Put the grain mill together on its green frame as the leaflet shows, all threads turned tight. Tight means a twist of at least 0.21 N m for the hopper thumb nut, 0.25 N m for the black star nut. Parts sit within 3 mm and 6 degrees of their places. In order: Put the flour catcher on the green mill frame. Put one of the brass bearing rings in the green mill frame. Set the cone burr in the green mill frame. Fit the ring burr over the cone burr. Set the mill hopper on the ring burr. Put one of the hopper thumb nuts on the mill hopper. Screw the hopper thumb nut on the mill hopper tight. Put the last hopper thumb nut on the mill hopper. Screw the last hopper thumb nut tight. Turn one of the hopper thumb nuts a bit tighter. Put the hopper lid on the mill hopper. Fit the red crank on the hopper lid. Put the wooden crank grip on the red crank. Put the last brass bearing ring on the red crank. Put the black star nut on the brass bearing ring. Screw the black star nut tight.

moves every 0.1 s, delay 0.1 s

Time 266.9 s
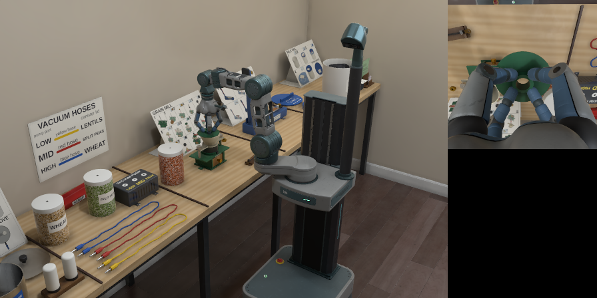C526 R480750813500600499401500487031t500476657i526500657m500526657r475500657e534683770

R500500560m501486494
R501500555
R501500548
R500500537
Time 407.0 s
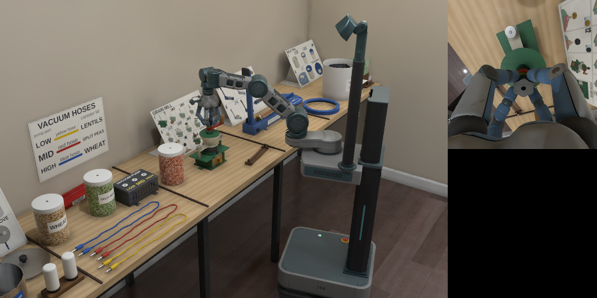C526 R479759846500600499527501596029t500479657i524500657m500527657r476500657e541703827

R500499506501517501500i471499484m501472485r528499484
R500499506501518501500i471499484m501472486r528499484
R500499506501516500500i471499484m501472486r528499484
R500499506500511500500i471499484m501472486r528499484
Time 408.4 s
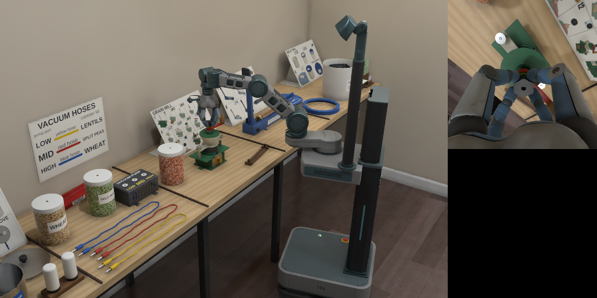C526 R479759846500600499552501585029t500479657i524500657m500528657r476500657e541703827

Ri471498484m502472485r528498484
Ri471498484m502472485r528498484
Rt500513494i480499491m501481492r519499491
Rt500503499i495500498m500495498r505500498
Rt500498500i502500500m500502500r498500500
Rt500496500i503500500m500503500r497500500
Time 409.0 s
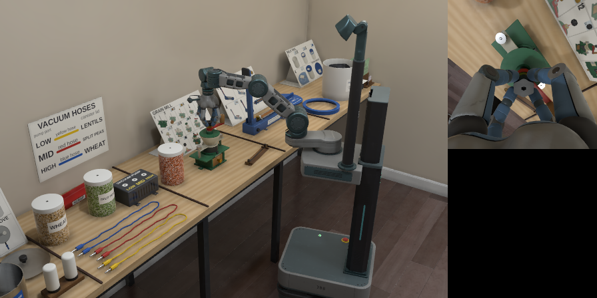C526 R479759846500600499551500586032t500478658i526500657m500529657r475500657e541703827

Rt500491500i506500500m500506500r494500500
Rt500486500i512500500m500512500r487500500
Rt500489500i509500500m500509500r491500500
Ri505500500m500502500r495500500
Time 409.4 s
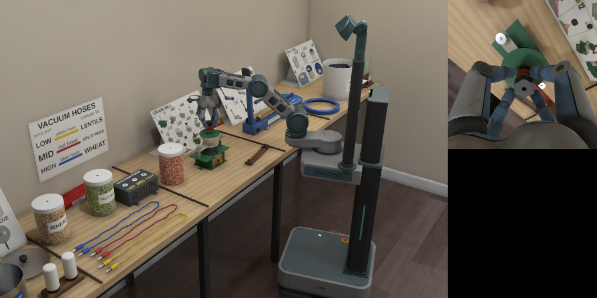C526 R479759846500600499552501586054t500465657i535500657m500539658r465500657e541703827

R500500501m500497500
hold
R501497502500501500500
R502487504501503500500
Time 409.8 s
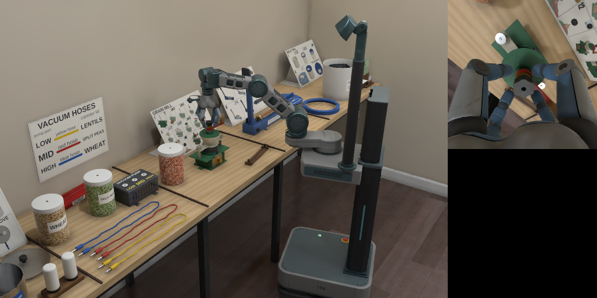C526 R479759846500600499552500585053t500464657i536500657m500536657r464500657e541703827

R503479505t500491500i508500500m500508500r491500500
R504478504t500487500i513500500m500513500r487500500e524480518
R502480501r488500500e518486518
R502481500e510493515
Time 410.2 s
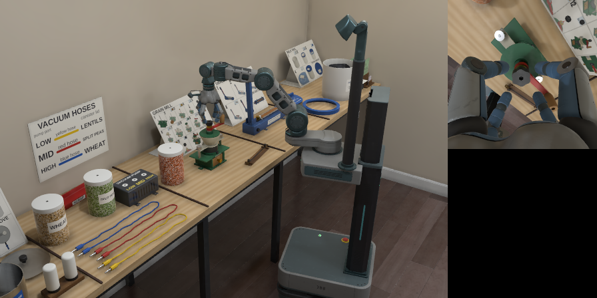C526 R481752847500600500554500584075t500453657i546500658m500546658r453500657e551694834

R502479501m500503500e502500509
R501480501500499500500
R505477497500487500500
R510470495500472500500
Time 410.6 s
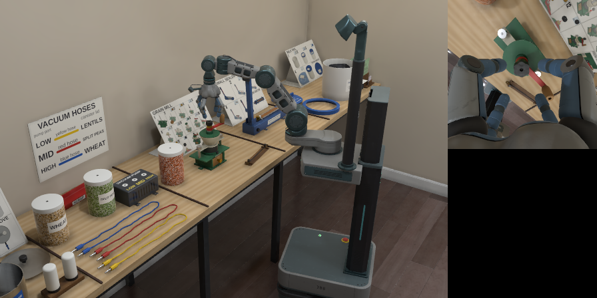C526 R482743846500600500548500588079t500451657i549500658m500549658r451500657e551694836

R512474496500462500500
R511486497499457500500
R509494497499455500500
R510495497500455500500
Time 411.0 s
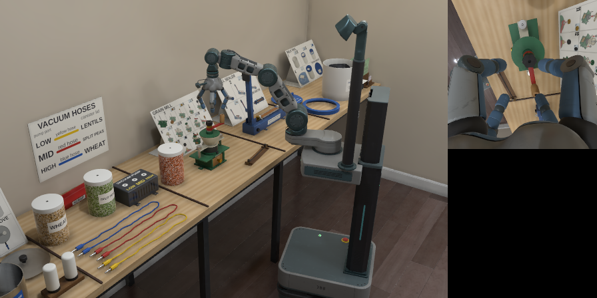C526 R486735845500600500490500600079t500451657i549500658m500549658r451500657e555692837

R510495496500455500500
R510495495500454499500
R510495496500454499500
R510495496500455500500
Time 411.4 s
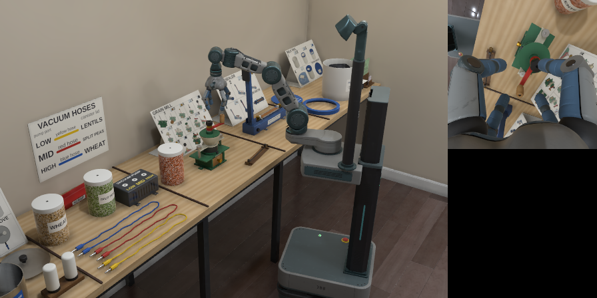C526 R491733843500600500430500572079t500451657i549500658m500549658r451500657e559689838

R510495496500455500500
R509495496500455500500
R509495496500455499500
R509495496500456499500
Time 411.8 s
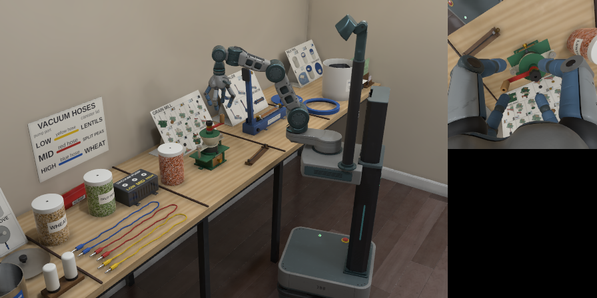C526 R495731842500600500401500514079t500451657i549500658m500549658r451500657e564688840

R507496497500469500500
R503498499500487500500
hold
hold
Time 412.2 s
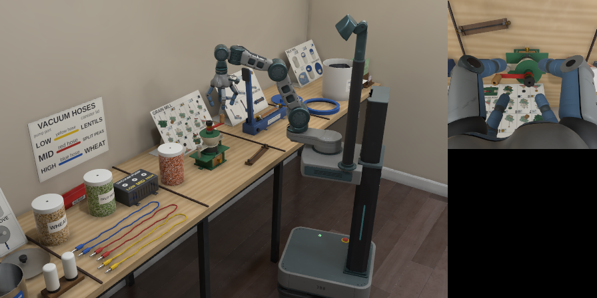C526 R496730841500600500401500486079t500451657i549500658m500549658r451500657e565687840

hold
R500500500
hold
hold
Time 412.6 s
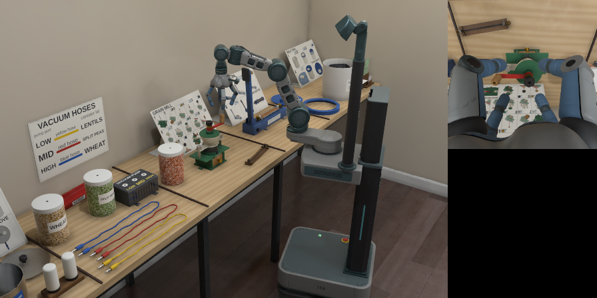C526 R496730841500600500401500487079t500451657i549500658m500549658r451500657e565687840

hold
hold
hold
hold
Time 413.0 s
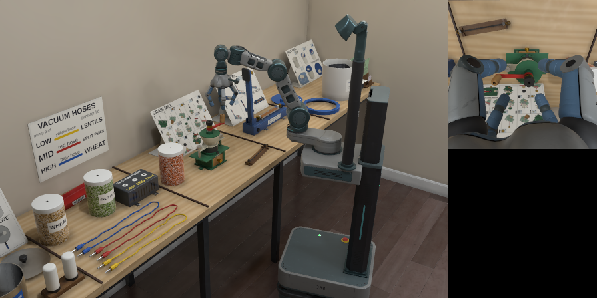C526 R496730841500600500401500487079t500451657i549500658m500549658r451500657e565687840

done
